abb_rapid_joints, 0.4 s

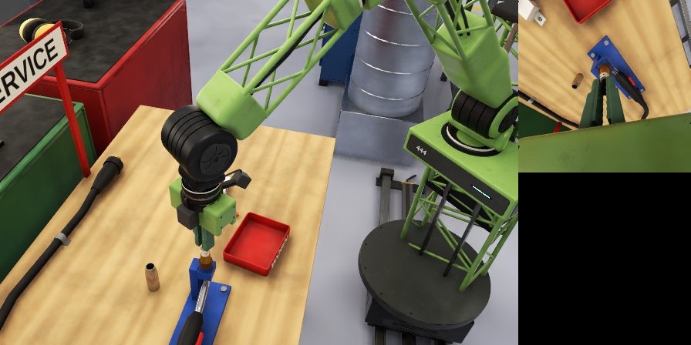R joints -2 41 86 0 53 -15, 943 30 171, 0 0 -100, -30 95 0, 8. Torso joints 631. Camera 1187 523 841, -44 -61 -66, -83 56 4
MoveAbsJ [-2.0,41.0,86.0,-0.1,53.1,-15.4], vmax, fine, tool0;
g_MoveTo 7.8;
Set_torso [631.0];

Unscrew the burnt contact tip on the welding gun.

MoveAbsJ [-2.1,40.9,86.0,-0.2,53.1,-53.0], vmax, fine, tool0;
g_MoveTo 0.3;
